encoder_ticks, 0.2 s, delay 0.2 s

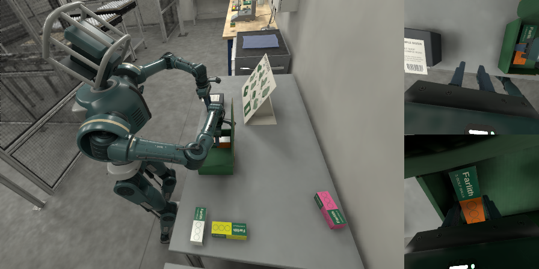R joints 69 9 -84 79 70 -89 80, 464 14 925, -1 0 -100, -19 -98 0, 51. L joints 80 52 -79 113 79 -89 40, 451 203 1040, 15 -3 -99, -35 -94 -2, 30. Torso joints 478. Base. Camera 378 -726 1701, 1 72 -69, 99 -11 -11
2837,2151,1097,2946,2843,1033,2954,51,2955,2637,1152,3334,2942,1031,2500,30,478,0,0,2048

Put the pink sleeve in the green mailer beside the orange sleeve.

2904,2222,1148,3085,2902,934,3066,72,2957,2635,1153,3335,2944,1028,2502,30,477,0,0,2048
